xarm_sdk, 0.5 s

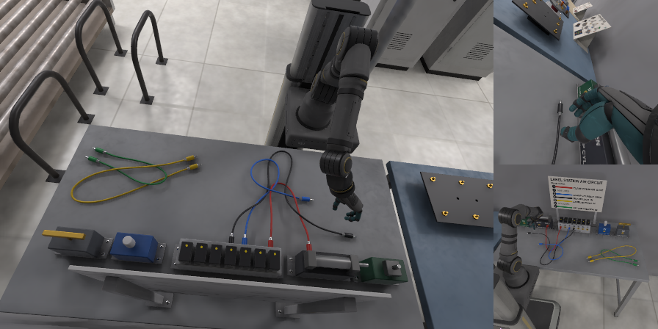R 498 42 112, 4 -2 -100, 50 86 0, 29, tips 13 18 105, 20 60 105, 5 60 105. Base. Camera 806 -312 825, -52 6 -85, -7 99 11
arm.set_servo_cartesian([498.0, 42.0, 111.5, -179.9, 2.5, 149.8])
arm.set_gripper_position(309)
arm.move_thumb(12.5, 18.3, 104.8)
arm.move_index(19.9, 60.2, 105.5)
arm.move_middle(4.9, 60.3, 105.4)
base.move(0.0, 0.0, 0.0)

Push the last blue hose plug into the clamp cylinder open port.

arm.set_servo_cartesian([467.5, -1.4, 112.0, -180.0, -1.4, 126.0])
arm.move_thumb(12.5, 17.8, 104.7)
arm.move_index(19.9, 60.3, 105.5)
arm.move_middle(4.3, 60.6, 105.1)
base.move(-0.1, 0.2, 0.0)
